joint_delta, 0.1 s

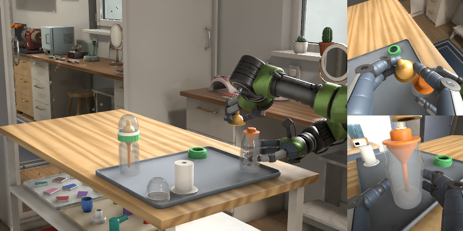R joints -24 9 50 93 -72 -25, 482 171 49, 55 82 -17, 83 -55 0, 51, tips 0 -33 145, 12 35 147, -12 35 146. L joints 13 -14 114 52 -86 31, 513 199 159, 78 -21 -59, -40 -90 -20, 23, tips 0 22 145, 12 -14 145, -12 -23 147. Torso joints 775. Base. Camera -556 1227 497, 78 -58 -22, -60 -80 0

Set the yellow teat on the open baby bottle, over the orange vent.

R500501499500500499485t500531489i500472493m500473493 L473460528501511494485t500494498i500501499m500511497 B500500500
